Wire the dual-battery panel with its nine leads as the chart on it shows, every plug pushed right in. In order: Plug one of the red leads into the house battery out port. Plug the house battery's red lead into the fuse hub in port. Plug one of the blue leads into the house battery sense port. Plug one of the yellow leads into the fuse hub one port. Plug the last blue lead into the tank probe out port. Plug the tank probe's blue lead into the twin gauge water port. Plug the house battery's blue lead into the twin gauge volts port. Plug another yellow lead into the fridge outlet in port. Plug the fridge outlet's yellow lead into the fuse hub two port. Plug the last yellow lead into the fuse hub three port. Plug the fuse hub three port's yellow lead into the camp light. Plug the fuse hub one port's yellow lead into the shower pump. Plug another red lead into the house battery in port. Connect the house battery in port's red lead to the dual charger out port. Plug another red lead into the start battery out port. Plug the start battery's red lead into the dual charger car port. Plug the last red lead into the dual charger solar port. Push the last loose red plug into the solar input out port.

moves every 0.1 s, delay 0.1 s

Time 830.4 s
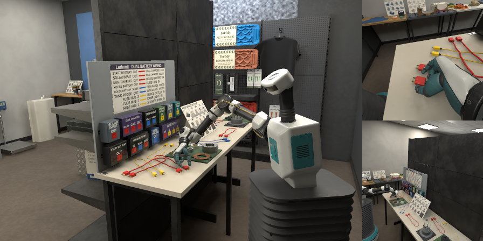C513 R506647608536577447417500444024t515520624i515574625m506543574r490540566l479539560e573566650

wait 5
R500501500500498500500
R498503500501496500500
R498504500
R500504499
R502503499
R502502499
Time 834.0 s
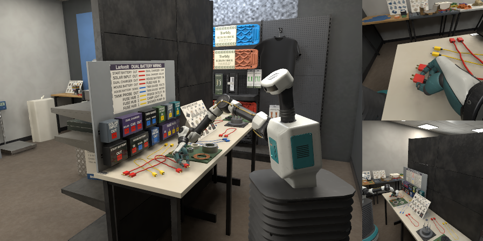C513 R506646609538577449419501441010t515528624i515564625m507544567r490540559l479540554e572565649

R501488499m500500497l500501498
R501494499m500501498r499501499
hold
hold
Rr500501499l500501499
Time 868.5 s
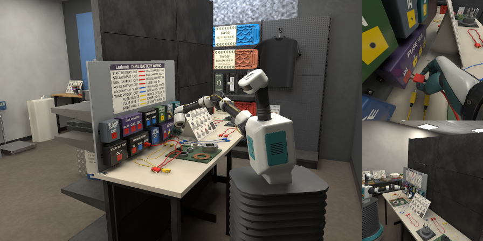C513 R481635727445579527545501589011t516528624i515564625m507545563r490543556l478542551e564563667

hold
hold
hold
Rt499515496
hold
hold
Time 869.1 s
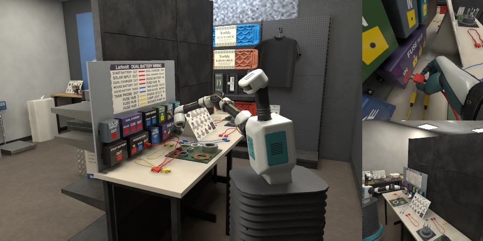C513 R481635727445579527545501589011t516528625i515564625m507545563r490543556l478542551e564563667

hold
hold
hold
hold
hold
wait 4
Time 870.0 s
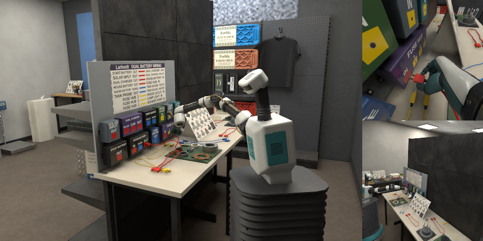C513 R481635727445579527545501589011t515528625i515564625m507545563r490543556l478542551e564563667

hold
hold
hold
hold
hold
hold
Rt501516495
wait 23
Rt502516496i502486496
hold
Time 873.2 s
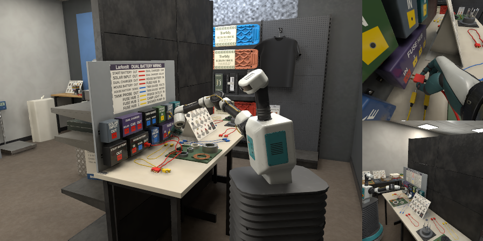C513 R481635727445579527545501589011t515528624i515564625m507545563r490543556l478542551e564563667

hold
hold
hold
hold
hold
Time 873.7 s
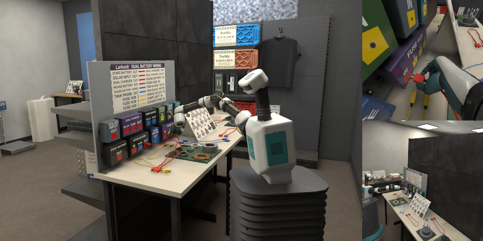C513 R481635727445579527545501589011t516529625i515564626m507545563r490543556l478542551e564563667

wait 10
R500498499
R497498500
R496497501500500499500
R496497501
R498497500
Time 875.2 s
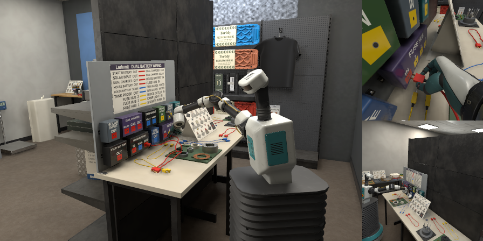C513 R480635728446580527545501589011t516529625i515564626m507545563r490543556l478542551e562563666

R499498500t499515495
R500498500
R499498500
R499498500
R499497500
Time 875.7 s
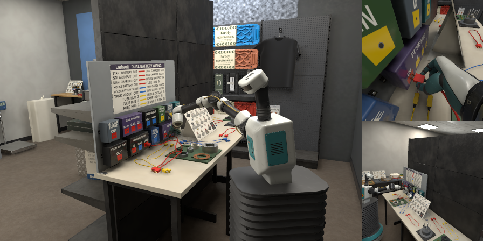C513 R479635728446580527546501589011t515529624i515564626m507545563r490543556l478542551e559563665

R499497500
R499497500
hold
R500498499t502518495i503482494
Rt503522493i504479492
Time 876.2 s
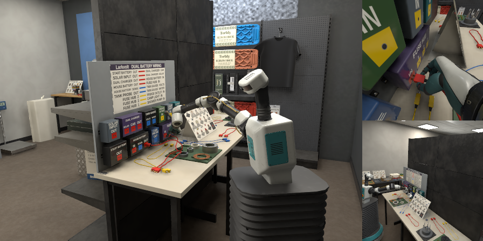C513 R478635729446580527546501589011t514529624i515564626m507545563r490543556l478542551e558563664

Rt503524492i504476491
Rt504527490i505473489
Rt505532488i506470487
R499498499500500501500
R498498499
R497499499
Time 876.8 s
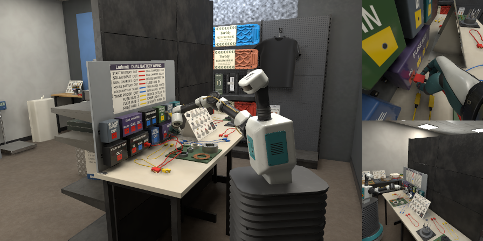C513 R477635729446580527546501589010t514529624i515564625m507545563r490543556l478542551e558563664

R497499500
R498498501
R497495500
R496494499
R495495498
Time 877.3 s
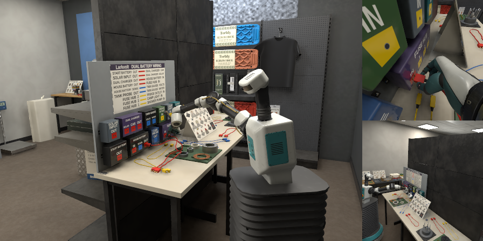C513 R477635729446580527546501589010t514530624i515564625m507545563r490543556l478542551e556563663

R494497498
R494499498
R494500500
R494499501
R494497502
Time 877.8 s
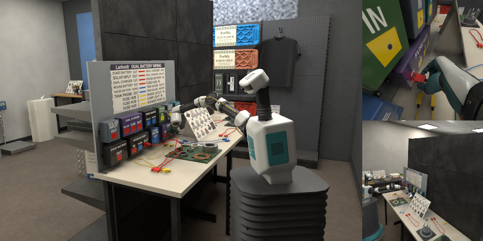C513 R476635729446580527546501589009t513531624i515565626m507545563r490543556l478542551e555563663

hold
hold
R496497499t507530488
hold
R496497499
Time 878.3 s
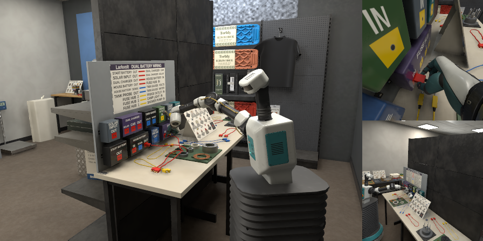C513 R475635730446580527546501589009t513531624i515565626m507545563r490543556l478542551e554564662

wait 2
R500498499t504516495i503483495
R503498499t499500500i500499500
R504498499t500498500i500502500
Rt500496500i500504500
Rt500491500i500508500m500500502r500499502l500499501
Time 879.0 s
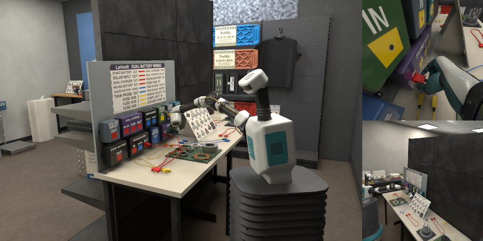C513 R475635729446580527546501589013t513528624i515567626m507545563r490543556l478542551e555563663

Rt501491500i500508500m500499506r500497504l501498505
Rt501495500i500504500r500499505l500498503
Rm499500506r500499503l501498505
Ri501498500m499500505r500500502l500500503
Ri500499500m500499505r500500502
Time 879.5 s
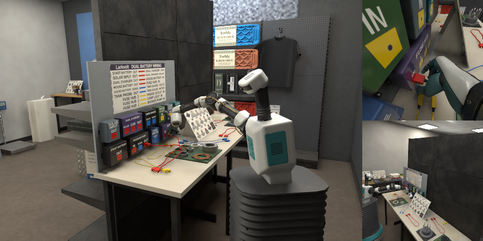C513 R476635730446580527546501589024t514520624i515574626m506544570r490541561l478540556e556563663

Rr500500502l500500502
R505498497r500500502
R509496495r500500502
R513493493r500500502l501500501
R516489491r500500502
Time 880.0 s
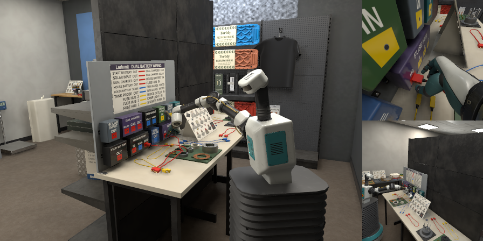C513 R477635729446580527545501589023t514520624i515574626m507543574r490541564l478540558e558563664

R516485491
R515482491r500499501l500499501
R514482492501501500500
R514482493
R513484494
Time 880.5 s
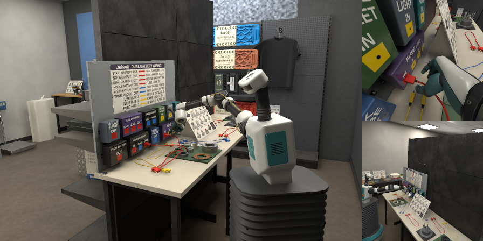C513 R484628725446579527546501589023t514520624i515574626m507543574r490540566l478539560e569562669

R511487494
R508491495
hold
hold
hold
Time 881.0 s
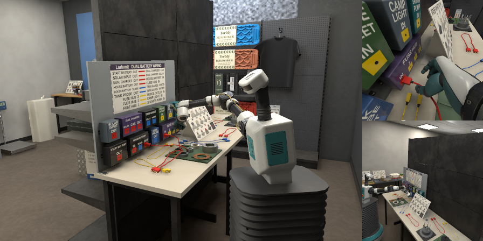C513 R487624723446579528546501589023t514520624i515574626m507543574r490540566l478539560e577564673

R501495499
R502489499500500501500e500492499
R503480499e499480498
R503472499e498470496
R503468498e497467495
R502472498e496469495
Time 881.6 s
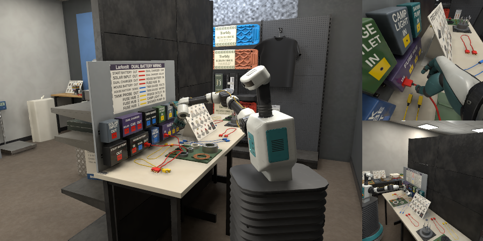C513 R488618724445579528546501589023t514520624i515574626m507543574r490540566l478539560e577558672

R501474499e496471495
R501478499e495473496
R501477499e496474496
R501477499e496475496
R501478498e496476496
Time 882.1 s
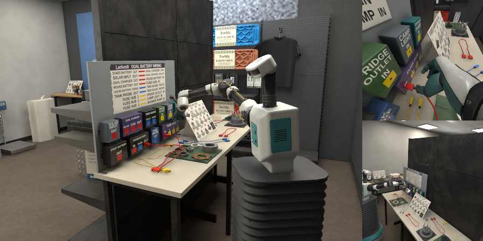C513 R488606724445579528546501589023t514520624i515574626m507543574r490540566l478539560e576543669

R501478498e496477497
R501479499e496477497
R501482499e495478497
R501487499e494482497
R501494498500500499500
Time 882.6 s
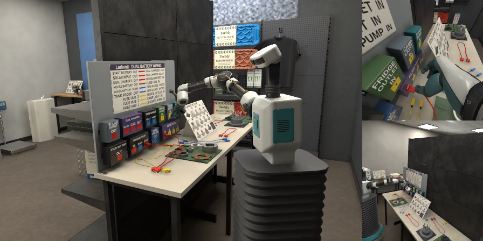C513 R488596724445579528546501589023t514520624i515574626m507543574r490540566l478539560e574531667

hold
hold
hold
hold
hold
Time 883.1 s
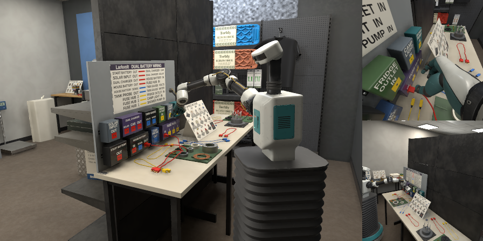C513 R487596724446580528546501589023t514520624i515574626m507543574r490540566l478539560e573528666

R502494499e501499501
R502488499e501493501
R502480499500500501500e500485500
R501473498e500478499
R501469498e500476498
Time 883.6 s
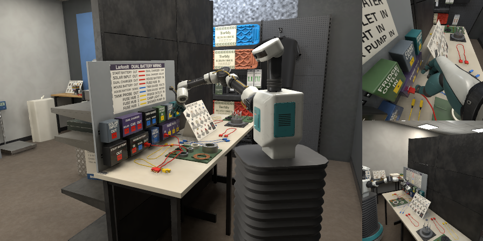C513 R488591724445579528546501589023t514520624i515574626m507543574r490540566l478539560e573525666

R502473498e499478499
R502477499e498479499
R501477499e497478499
R500476499e497477499
R501475498e498477499
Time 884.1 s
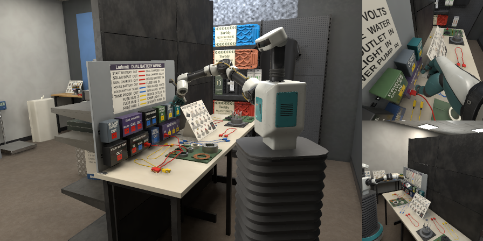C513 R488578724445579528546501589023t514520624i515574626m507543574r490540566l478539560e573513665

R501476498e498478499
R501477498e498479499
R501478499e498480500
R501480499e497481500
R501485499e496483500
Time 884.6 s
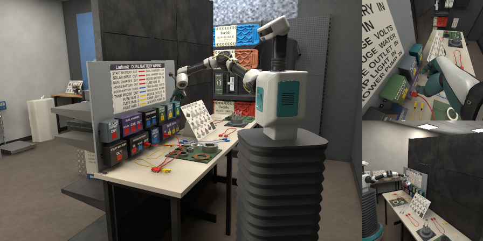C513 R488568724445579528546501589023t514520624i515574626m507543574r490540566l478539560e572502665

hold
hold
hold
hold
R501495498500500500500
